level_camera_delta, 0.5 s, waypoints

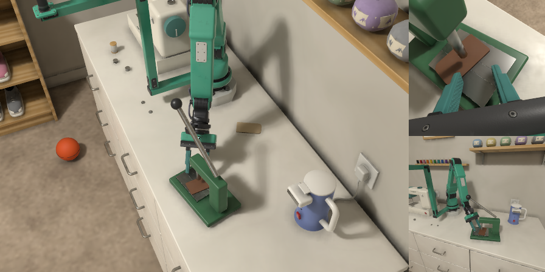R -57 1189 947, -10 70 -71, -99 0 14, 45. Camera 1232, -2 73 68, 100 3 0

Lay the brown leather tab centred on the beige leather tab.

R505489499500498500565
